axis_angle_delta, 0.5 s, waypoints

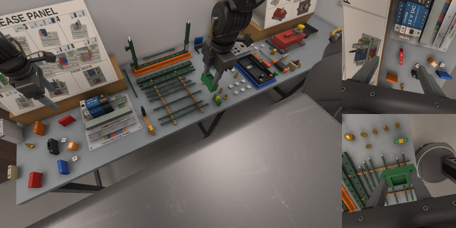R 389 -331 978, 0 -1 -100, -100 0 0, 47. L 579 221 949, 0 0 -100, -100 -2 0, 80. Base. Camera 109 -29 1389, 43 -21 -88, -44 -90 0

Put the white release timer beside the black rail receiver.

right position: 0.0 0.0 0.0; gripper: 3.4
left position: 1.1 18.0 1.0; rotation: -0.14 0.18 0.97 1.7; gripper: 8.7
base: 0.0 0.0 0.0
